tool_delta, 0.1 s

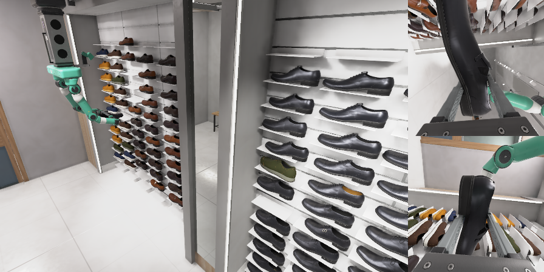R -1108 814 2461, -70 0 72, -1 -100 0, 53. L -1130 814 2482, 69 0 -72, 0 -100 0, 53. Base. Camera 2041, 0 39 92, 100 0 0

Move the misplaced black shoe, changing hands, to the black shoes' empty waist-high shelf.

R500500500500500500492 L500500500500500500490
